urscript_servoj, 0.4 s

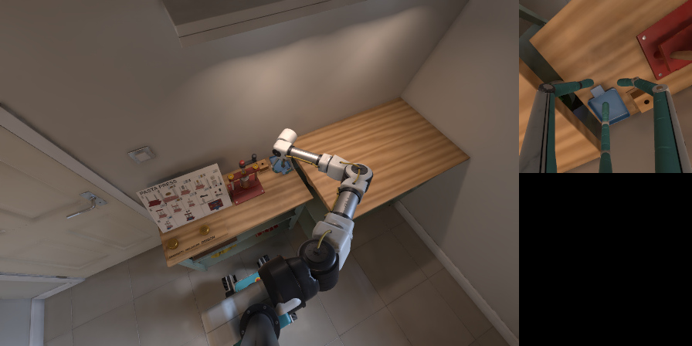R joints 63 62 -80 93 77 -77 5, 551 -437 118, -1 0 -100, 90 44 -1, 54, tips 0 -33 200, 29 17 200, -29 17 200. Torso joints 464. Camera 37 -40 1212, 44 -21 -87, -44 -90 0
servoj([1.0931, 1.0884, -1.3918, 1.6273, 1.3365, -1.3416, 0.0957])
rq_move(176)
set_thumb([0.000, -0.033, 0.200])
set_index([0.029, 0.017, 0.200])
set_middle([-0.029, 0.017, 0.200])
set_torso([0.464])

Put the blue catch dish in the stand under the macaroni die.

servoj([1.0355, 0.9968, -1.4089, 1.3588, 1.3307, -1.2213, -0.0587])
rq_move(177)
set_middle([-0.029, 0.016, 0.199])
